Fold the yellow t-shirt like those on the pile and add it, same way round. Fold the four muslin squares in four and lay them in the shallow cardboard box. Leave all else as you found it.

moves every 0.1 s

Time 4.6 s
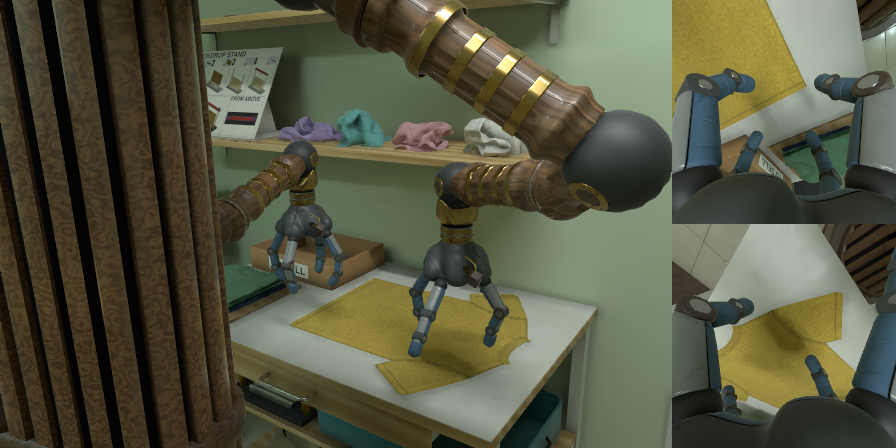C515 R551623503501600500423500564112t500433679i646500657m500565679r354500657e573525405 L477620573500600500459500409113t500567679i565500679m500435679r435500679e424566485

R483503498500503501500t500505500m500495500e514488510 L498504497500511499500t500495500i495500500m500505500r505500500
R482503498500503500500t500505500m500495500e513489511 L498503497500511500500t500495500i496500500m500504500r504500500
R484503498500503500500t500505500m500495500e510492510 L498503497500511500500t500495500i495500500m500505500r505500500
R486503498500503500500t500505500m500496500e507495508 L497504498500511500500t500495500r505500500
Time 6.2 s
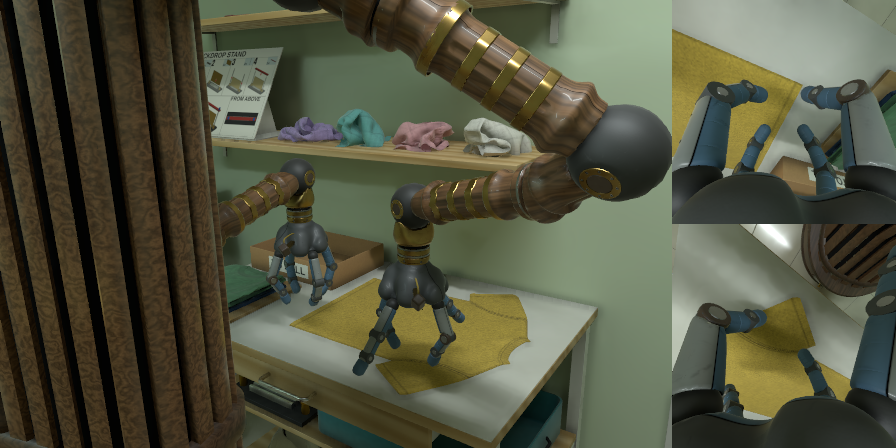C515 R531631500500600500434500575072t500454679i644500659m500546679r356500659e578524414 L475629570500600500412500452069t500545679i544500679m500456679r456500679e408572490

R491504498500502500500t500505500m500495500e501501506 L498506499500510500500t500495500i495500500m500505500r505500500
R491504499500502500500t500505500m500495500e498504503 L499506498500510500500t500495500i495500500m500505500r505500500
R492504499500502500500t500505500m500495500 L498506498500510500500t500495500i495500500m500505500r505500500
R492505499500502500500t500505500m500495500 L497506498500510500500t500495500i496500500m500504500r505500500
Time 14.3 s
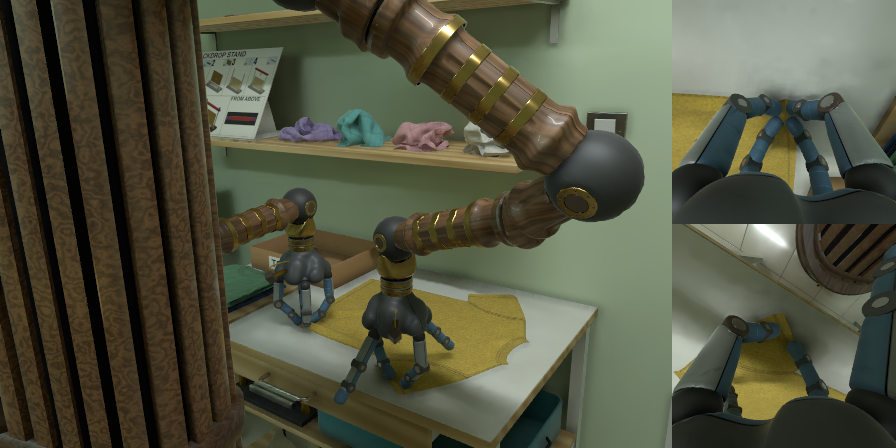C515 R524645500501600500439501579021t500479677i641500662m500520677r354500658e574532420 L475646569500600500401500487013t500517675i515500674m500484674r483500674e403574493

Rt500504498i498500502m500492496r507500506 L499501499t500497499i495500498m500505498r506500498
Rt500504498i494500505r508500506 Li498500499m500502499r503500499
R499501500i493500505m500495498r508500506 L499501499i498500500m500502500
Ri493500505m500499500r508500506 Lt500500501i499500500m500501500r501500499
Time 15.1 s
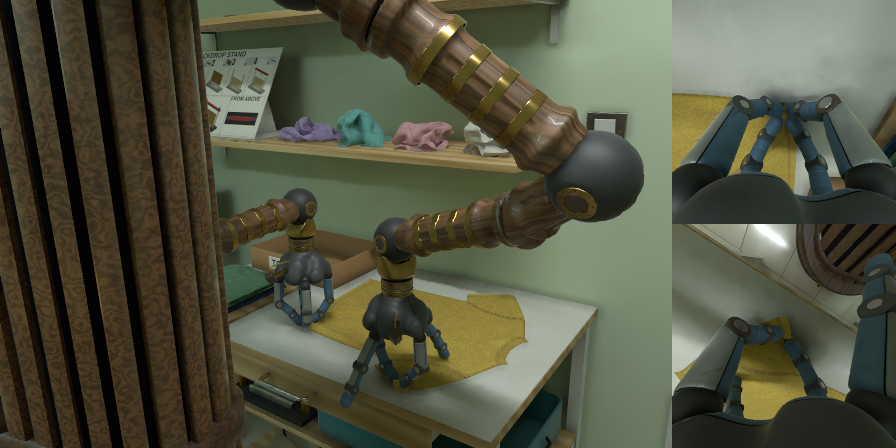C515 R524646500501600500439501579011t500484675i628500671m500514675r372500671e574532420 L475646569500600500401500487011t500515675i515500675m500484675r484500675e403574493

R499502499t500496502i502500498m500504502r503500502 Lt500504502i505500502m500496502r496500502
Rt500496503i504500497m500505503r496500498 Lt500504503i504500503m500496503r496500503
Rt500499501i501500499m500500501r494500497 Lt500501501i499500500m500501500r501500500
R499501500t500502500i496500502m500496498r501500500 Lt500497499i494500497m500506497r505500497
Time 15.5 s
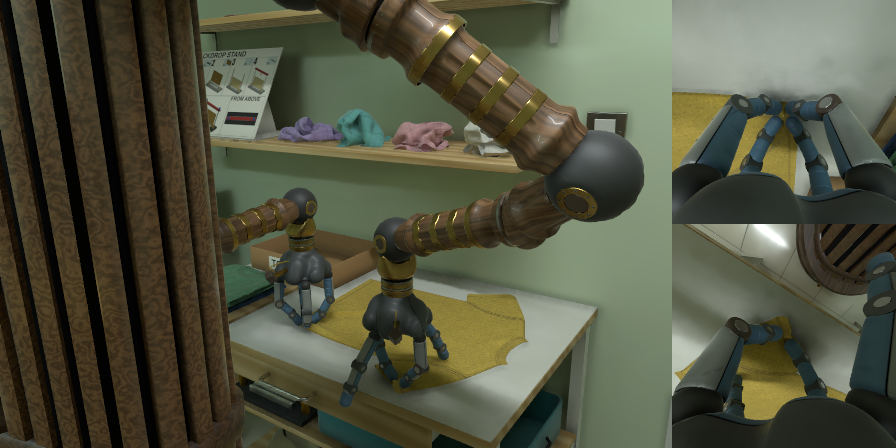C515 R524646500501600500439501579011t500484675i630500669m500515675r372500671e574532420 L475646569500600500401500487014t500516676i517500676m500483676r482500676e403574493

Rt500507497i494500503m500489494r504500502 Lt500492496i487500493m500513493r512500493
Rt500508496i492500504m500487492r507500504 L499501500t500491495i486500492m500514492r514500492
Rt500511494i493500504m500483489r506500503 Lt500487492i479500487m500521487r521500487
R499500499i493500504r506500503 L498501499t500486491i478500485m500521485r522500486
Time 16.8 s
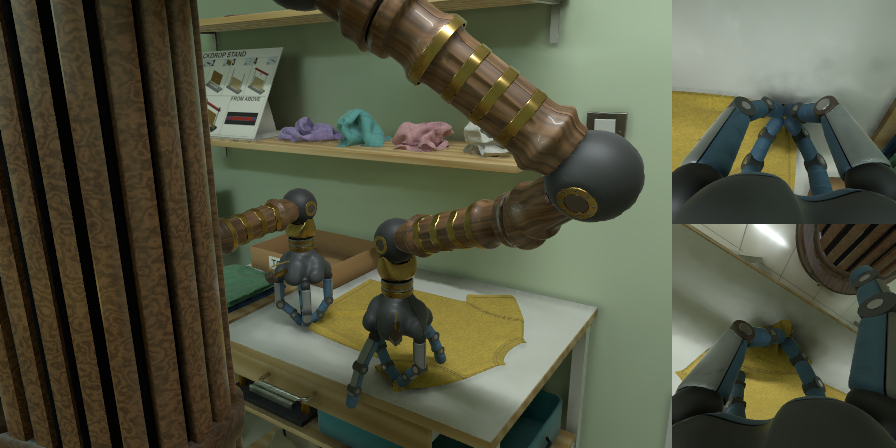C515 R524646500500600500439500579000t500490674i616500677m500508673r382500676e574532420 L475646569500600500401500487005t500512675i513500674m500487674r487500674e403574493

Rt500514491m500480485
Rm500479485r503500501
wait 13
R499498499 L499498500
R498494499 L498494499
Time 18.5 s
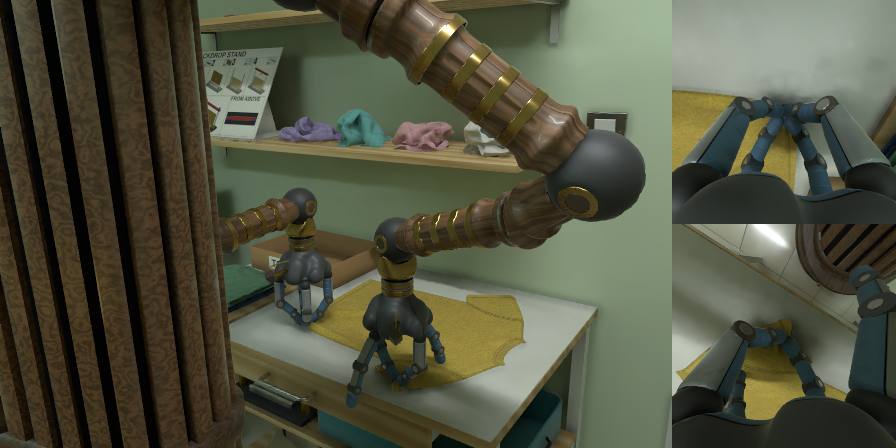C515 R524646499500600500439500579000t500490674i616500677m500508673r383500677e574532420 L475645569500600500401500487005t500512675i513500674m501488674r487500674e403574493

R498490499 L498490498
R497488498 L498488498r523500484
R496488496 L496488497
R496489495 L495489495
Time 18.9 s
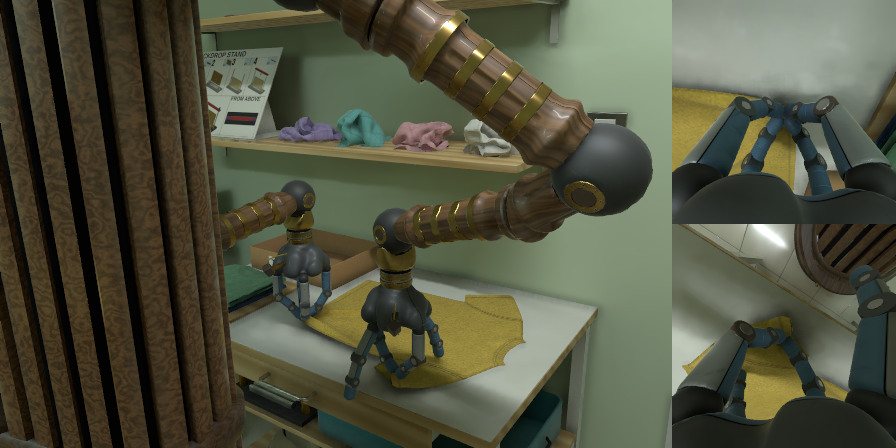C515 R523641498500600500439500579000t500490674i616500677m500508673r384500677e575530419 L474640568500600500401500487005t500512675i513500674m501488674r487500674e401574494

R495491494t500514491 L494491494e487502506
R494493494 L494493493
R494495494e497501493 L494495494
R495496495e495503492 L496497495
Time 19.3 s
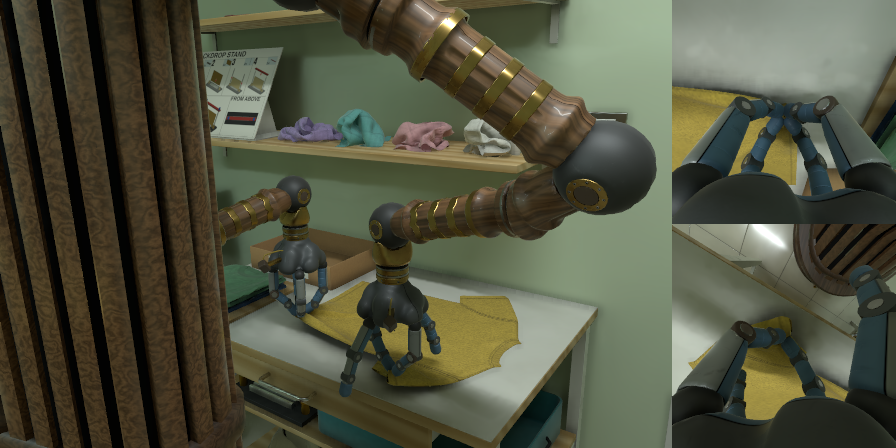C515 R521638496500600500439500579000t500490674i616500677m500508673r384500677e575529416 L472638565500600500401500487005t500512675i513500674m501488674r487500674e395575496

L497499497
hold
hold
hold
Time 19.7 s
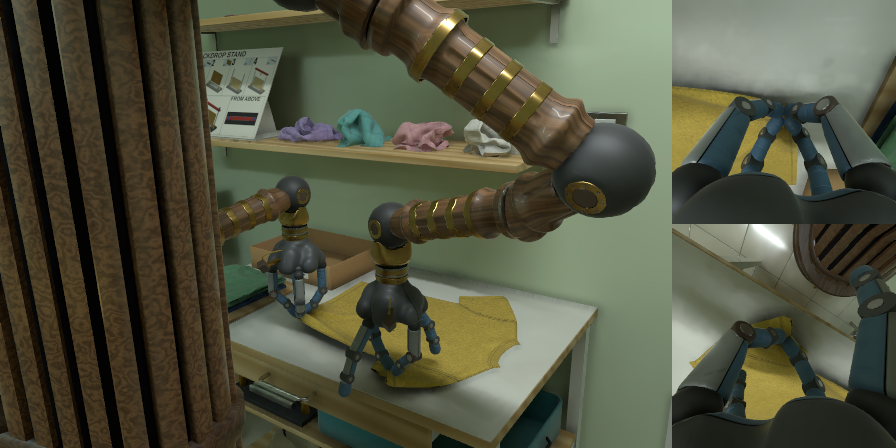C515 R521638496500600500439500579000t500490674i616500677m500508673r384500677e574529415 L472638565500600500401500487005t500512675i513500674m501488674r487500674e394576496

hold
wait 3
R497500497e477515479 L497499498
R497500496e453530461 L496499496
R497498497e455528467 L494499493
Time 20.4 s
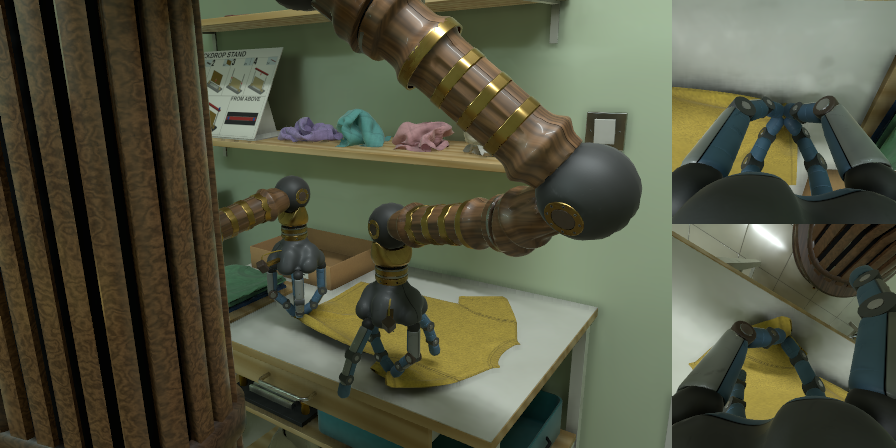C515 R521638495499600500439500579000t500490674i616500677m500508673r384500677e565536406 L472638564500600500401500487005t500512675i513500674m501488674r487500674e392576497

Re477514486 L491499491
L492499492
hold
hold
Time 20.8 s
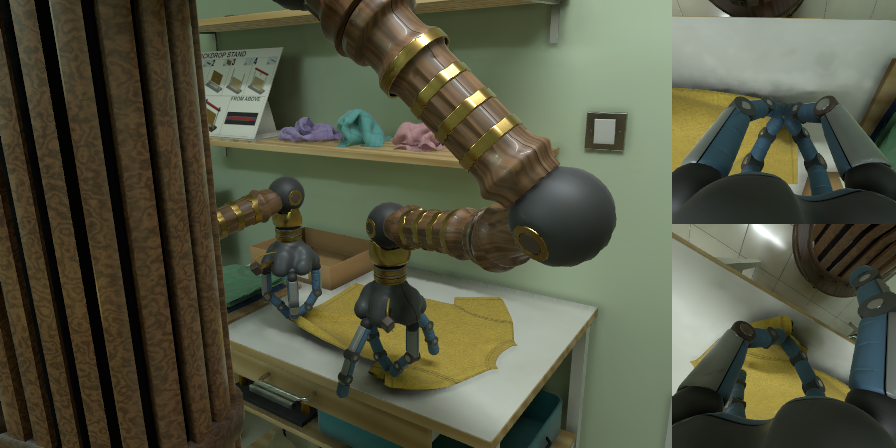C515 R520638495500600500439500579000t500490674i616500677m500508673r384500677e559539403 L469638561500600500401500487005t500512675i513500674m501488674r487500674e386576499

hold
hold
hold
hold
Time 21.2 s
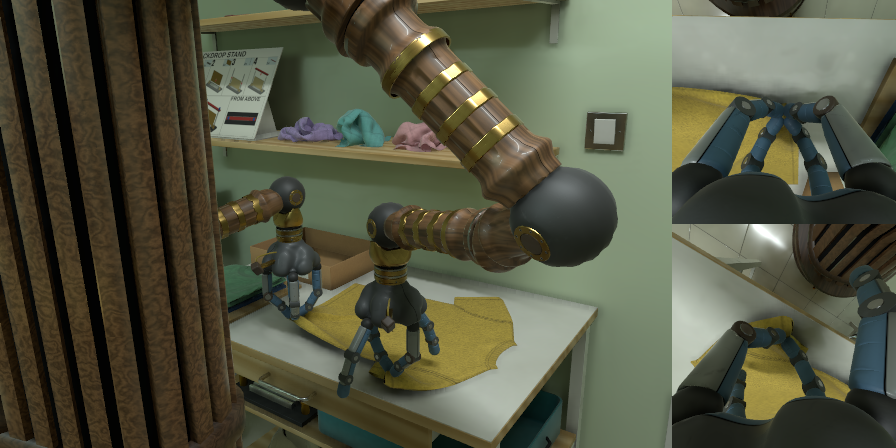C515 R520638495500600500439500579000t500490674i616500677m500508673r384500677e559539403 L469637561500600500401500487005t500512675i513500674m501488674r487500674e386576499

hold
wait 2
R499499500 L498500500
R498499502 L496500500 B500500497
R497499504500499500500 L495499502500499500500 B499500494
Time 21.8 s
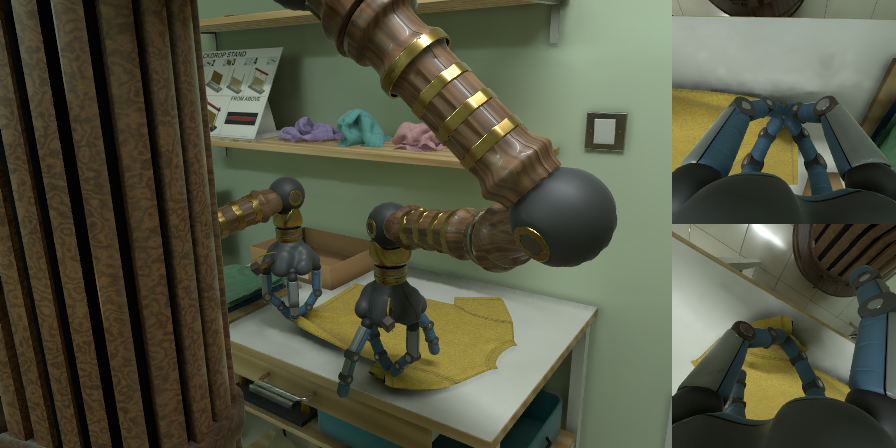C515 R520638495500600500439500580000t500490674i616500677m500508673r384500677e559539403 L469638561500600500401500487005t500512675i513500674m501488674r487500674e385576500

R497500506500498500500 L494499503 B499500492
R497500508500498500500 L492499503500498499500 B499501490
R496499509500497500500 L490500505500497499500 B498501487
R495499511500497500500 L488500507500497500500 B498500485
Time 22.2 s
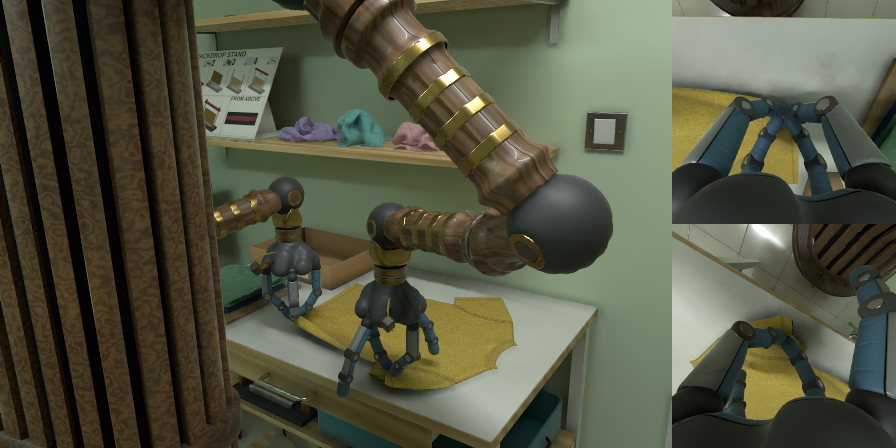C515 R520638495499600500439500579000t500490674i616500677m500508673r384500677e557541402 L469638561501600500401501487005t500512675i513500674m501488674r487500674e383576502

R495499512500497500500 L486499506500496500500e494500501 B498500483
R496500514500496500500 L486499507500496500500e492500501 B498501481
R495500515500496499500 L484500509500496500500 B497501479
R494499516500496499500e499510516 L484500508500496500500 B497501479
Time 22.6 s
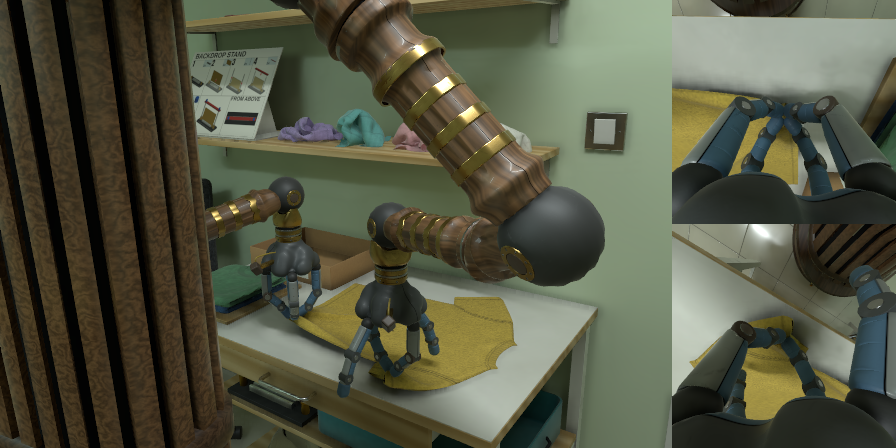C515 R520638495500600499439500579000t500490674i616500677m500508673r384500677e554544400 L469638561500600500401500487005t500512675i513500674m501488674r487500674e381576505

R493499516500496500500e498510516 L483499508500495500500 B497501478
R493499517501495500500e500508517 L483499509500495500500 B498501478
R495499517501495500500e501507517 L483500509500496500500 B498500478
R494499517500496500500 L485500508500496500500 B497500478
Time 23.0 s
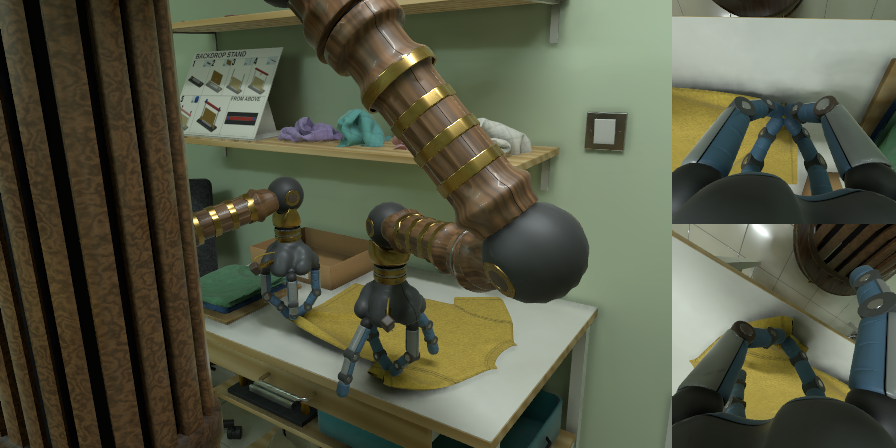C515 R520638495499600500439500579000t500490674i616500677m500508673r384500677e550548398 L469638561500600500401500487005t500512675i513500674m501488674r487500674e378576510

R495499516500496499500 L485499508500496500500 B497501478
R494499514500496499500 L485499508500496500500 B497501479
R494499514500496500500 L485500508500496500500 B498501481
R495500513501496500500 L487499507500496500500 B498500483
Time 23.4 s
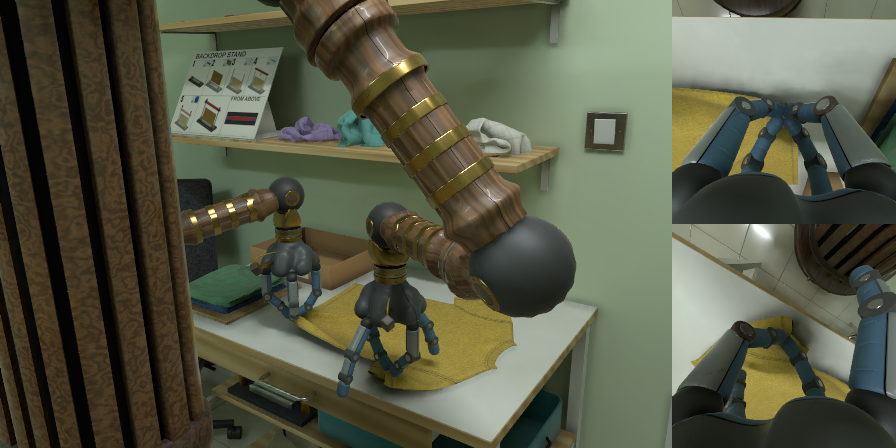C515 R520638495500600499439500579000t500490674i616500677m500508673r384500677e546551396 L469638561500600500401500487005t500512675i513500674m501488674r487500674e376576514

R495500512501497500500 L488499506500497500500 B498500484
R496499510500498500500 L490500505500498500500 B498500486
R497499507500498500500 L492500503500498500500 B499501489
R497499506 L493499503500498500500 B499501492
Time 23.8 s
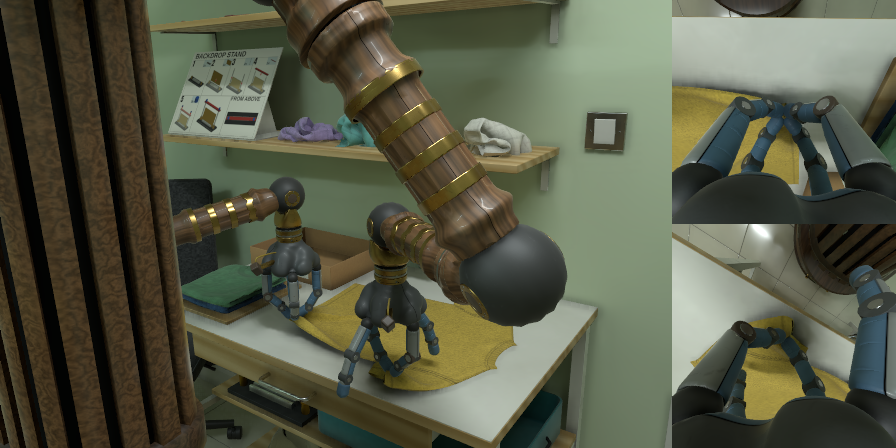C515 R520638495499600500439500579000t500490674i616500677m500508673r384500677e544553395 L469638561500600500401500487005t500512675i513500674m501488674r487500674e375575517

R497499505500499499500 L494499503 B499500494
Re497503503 B500500496
L498500500
hold
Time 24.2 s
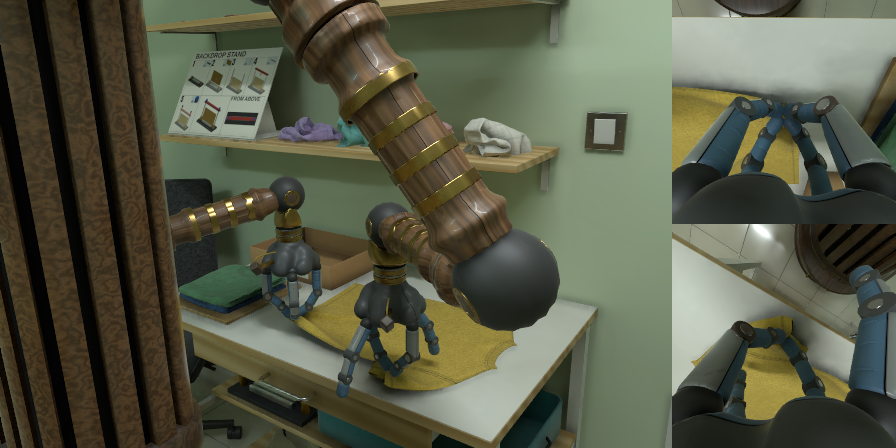C515 R520638495500600500439500580000t500490674i616500677m500508673r384500677e542554394 L469638561500600500401500487005t500512675i513500674m501488674r487500674e374575518

hold
hold
hold
R497499497 L497499497
R495499495 L495499495
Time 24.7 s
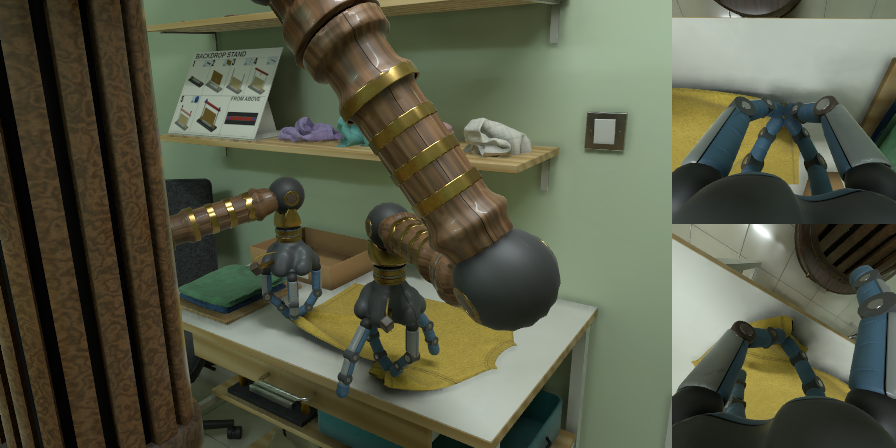C515 R520638494500600500439500580000t500490674i616500677m500508673r384500677e542553394 L469638561500600500401500487005t500512675i513500674m501488674r487500674e374575518

R493499492e504496496 L493500493
R491499490e509492496 L492500490
R490500489e511491497 L491499490
R490500489e510491497 L492499490
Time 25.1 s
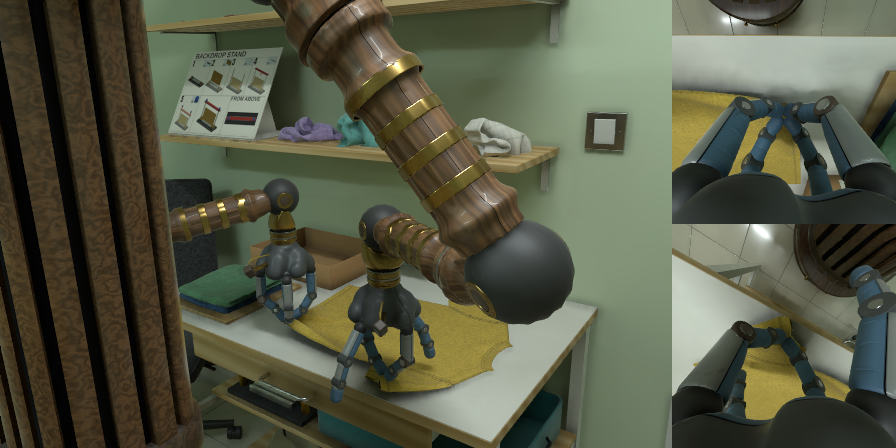C515 R517638490500600500440500580000t500490674i616500677m500508673r384500677e545550392 L466638557500600501401500487005t500512675i513500674m501488674r487500674e368574520

R490499489 L491500490
R491499488 L491500490
R491500489e505495495 L491500490
R490499489e509493498 L491499489
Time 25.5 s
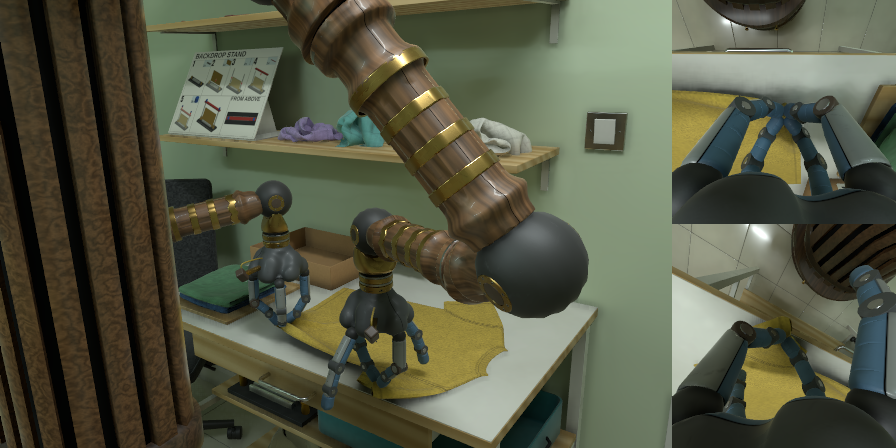C515 R513638485500600500440500580000t500490674i616500677m500508673r384500677e547547390 L462638552500600501401500487005t500512675i513500674m501488674r487500674e363572522

R491499490e510492500 L492499491
R493500491e510492501 L493500492
R495500494e506495500 L494500494
R496499496 L496499496
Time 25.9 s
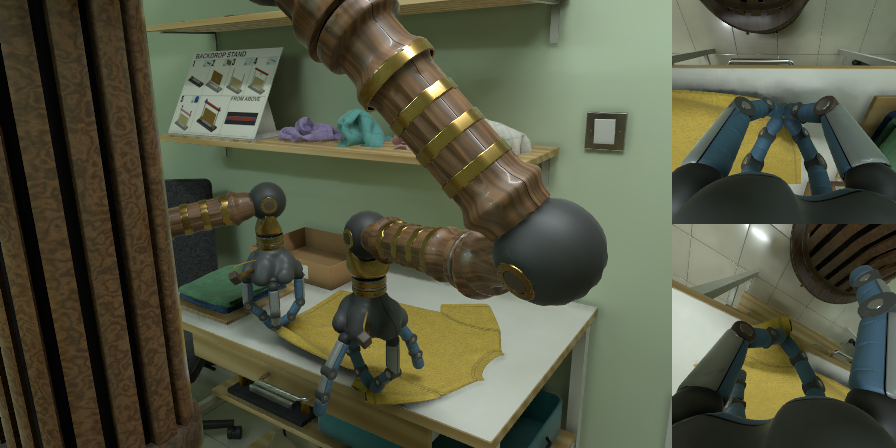C515 R510638482500600500440500580000t500490674i616500677m500508673r384500677e551544389 L460638549500600501401500487005t500512675i513500674m501488674r487500674e359571523

R497499497 L498499498
hold
hold
hold
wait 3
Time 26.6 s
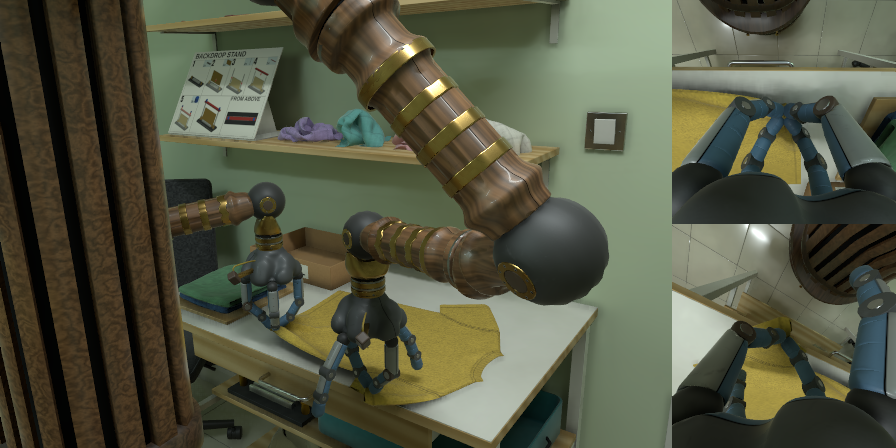C515 R510638481500600500439500580000t500490674i616500677m500508673r384500677e551544389 L459638548500600500401500487005t500512675i513500674m501488674r487500674e358571523

R500495502 L499499500
R502489504 L499498501
R504484507 L500497503
R506481510 L500497504
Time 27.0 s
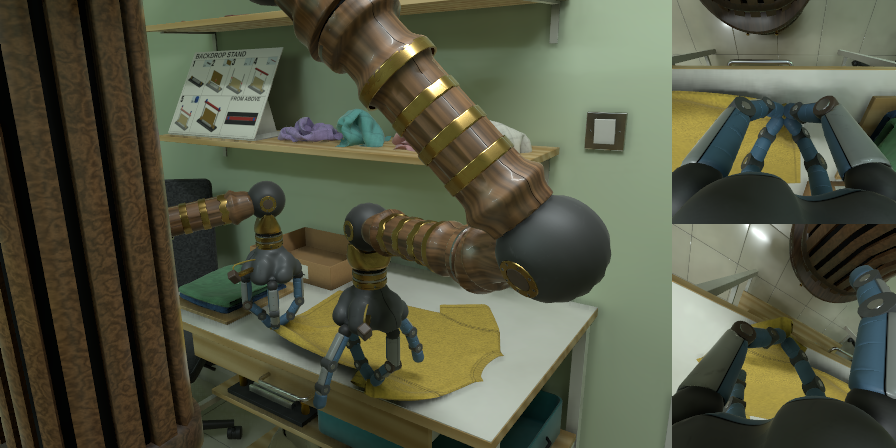C515 R511633483500600500439500580000t500490674i616500677m500508673r384500677e552544390 L460637549500600500401500487005t500512675i513500674m501488674r487500674e359571523

R506481511 L500497504
R507482512 L501497504
R508483513e501503508 L501497504
R508485513 L501497504
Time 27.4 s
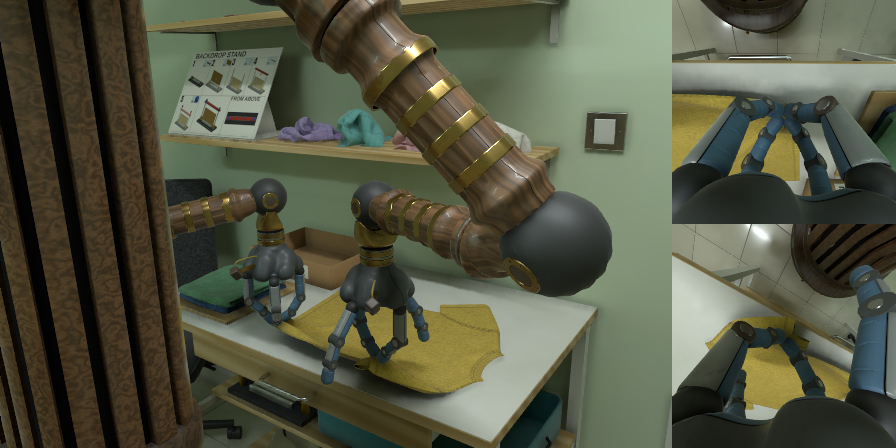C515 R515625489500600500439500580000t500490674i616500677m500508673r384500677e554544393 L460636551500600500401500487005t500512675i513500674m501488674r487500674e360572522

R508487513 L501497504
R508489514 L501497504
R509490515 L501497504
R511490516 L501497505
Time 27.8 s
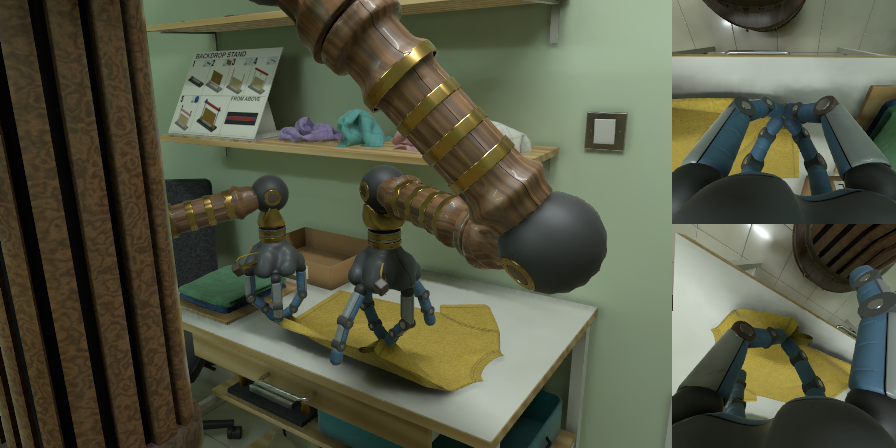C515 R519620495500600500439500580000t500490674i616500677m500508673r384500677e555545398 L461635553500600500401500487005t500512675i513500674m501488674r487500674e362572522

R511491517 L501498505
R512492517e501504514 L501498504
R512492518e500504515 L502498505
R512493518 L502498505
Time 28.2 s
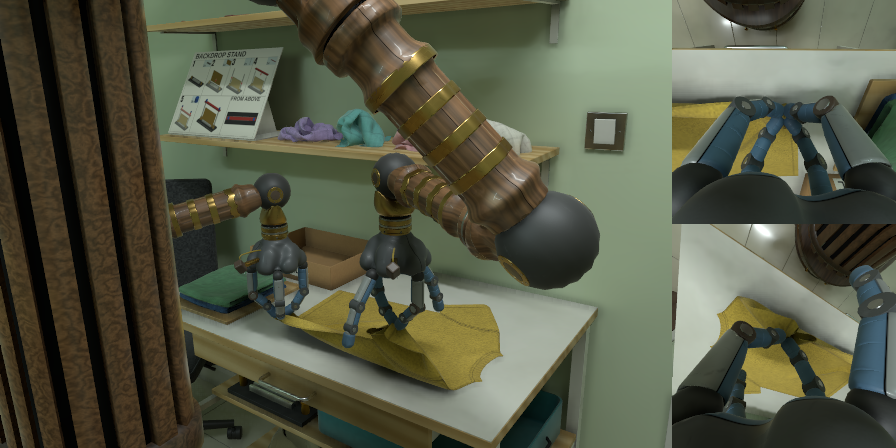C515 R524617503500600499440500580000t500490674i616500677m500508673r384500677e556546405 L462634556500600500401500487005t500512675i513500674m501488674r487500674e364573521

R512495518 L502498505
R512496518 L502498505
R512498518 L501499505
R511500517 L501500505
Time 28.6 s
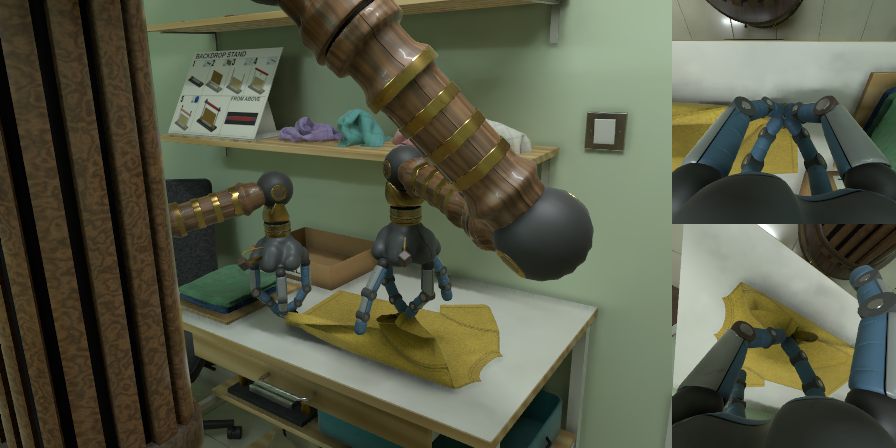C515 R530615512500600499439501580000t500490674i616500677m500508673r384500677e557547412 L463633558500600500401500487005t500512675i513500674m501488674r487500674e366573520

R511502518 L501500504
R512504518 L502500504
R512506518m500479484 L502500505e505501501
R511508517 L501501505
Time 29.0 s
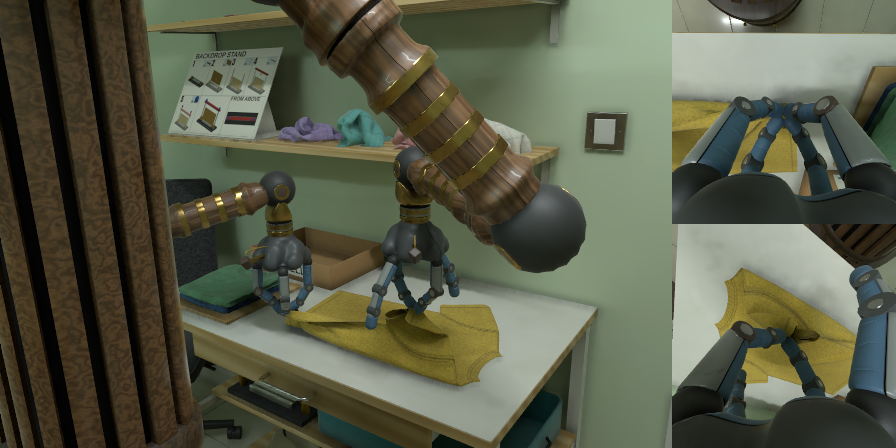C515 R535617520500600499439501580000t500490674i616500677m500508673r384500677e558547419 L464634560500600500401500487005t500512675i513500674m501488674r487500674e368574520

R511509516 L501501504
R511509516 L501501504
R509510515 L501501504
R509511513 L501502504
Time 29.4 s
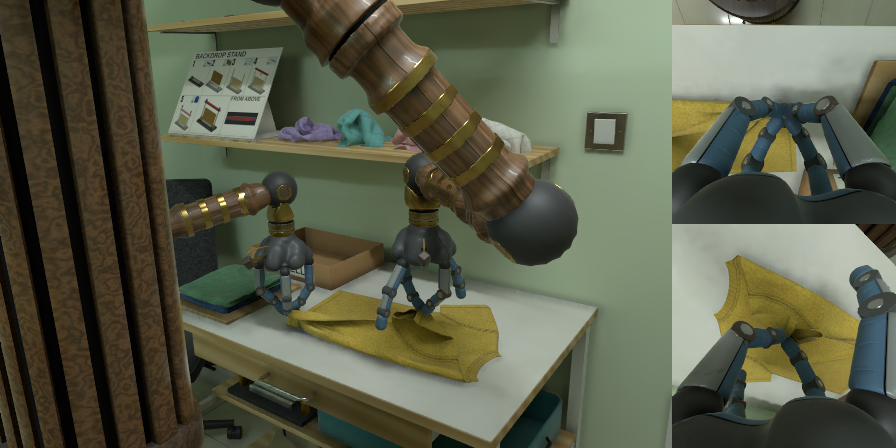C515 R540622527500600499439501580000t500490674i616500677m500508673r384500677e558547426 L465635562500600500401500487005t500512675i513500674m501488674r487500674e370574520

R508513512 L500502503
R507515512 L500503503
R506515509 L500503503
R504514507 L500503503
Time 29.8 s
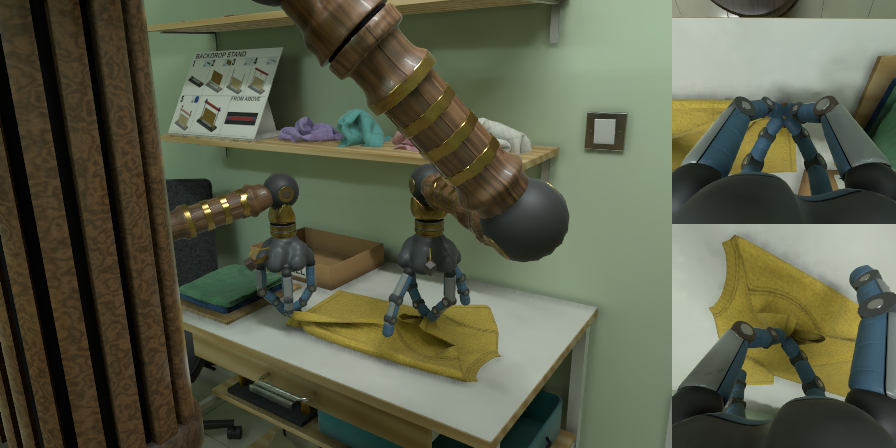C515 R544629533500600499439501580000t500490674i616500677m500508673r384500677e558548431 L466636564500600500401500487005t500512675i513500674m501488674r487500674e372574519

R503511505 L499502502
R501507503 L499501500
R500503501 L499500500
R500500500 L499500500
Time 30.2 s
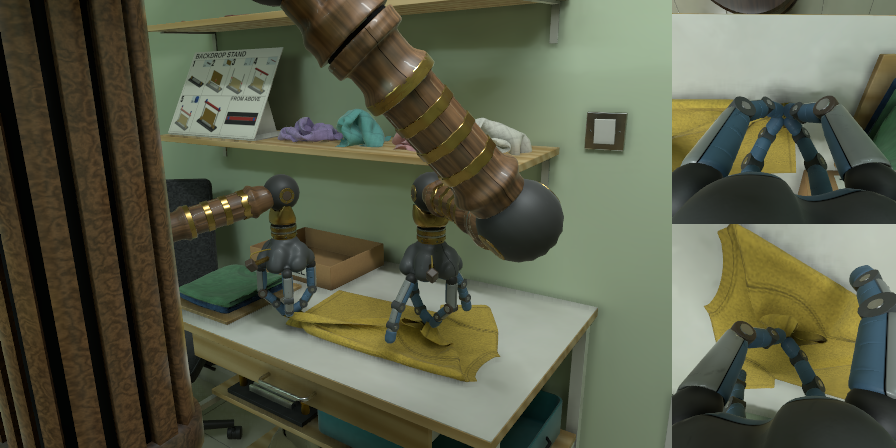C515 R545633535500600499439500580000t500490674i616500677m500508673r384500677e557549432 L466637565500600500401500487005t500512675i513500674m501488674r487500674e372574519

hold
hold
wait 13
R498495496 L498499499
R495489493 L498499498
